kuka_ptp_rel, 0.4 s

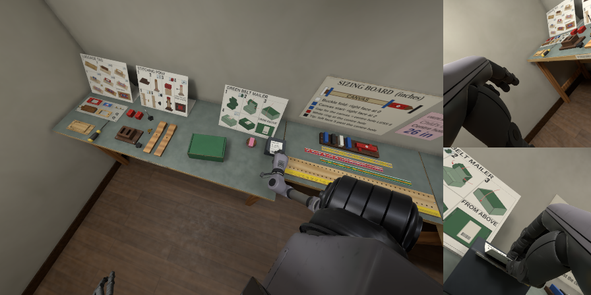R joints -30 22 65 -88 -63 148, 217 -578 959, 31 -68 -67, 27 -61 74, 0, tips 15 39 123, 21 52 125, 5 53 125, -11 50 121, -29 49 110. L joints -45 23 133 -14 -28 34, 330 320 1132, 43 0 -90, -90 0 -43, 96, tips 15 12 123, 26 -105 124, 5 -106 125, -16 -106 122, -40 -103 103. Torso joints 707. Base. Head -48 62. Camera 203 -48 1802, 31 -35 -88, -74 -67 0

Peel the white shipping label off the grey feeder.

R: PTP_REL {A1 -9.64, A2 2.96, A3 21.31, A4 9.08, A5 -4.66, A6 -13.07}
R: SET_thumb({thumb_x 0.1, thumb_y 1.8, thumb_z -0.5})
R: SET_index({index_x -0.1, index_y -1.4, index_z -0.4})
R: SET_middle({middle_x 0.0, middle_y -1.4, middle_z -0.5})
L: PTP_REL {A1 0.15, A2 -0.18, A3 0.04, A4 0.26, A5 -0.11, A6 -0.38}
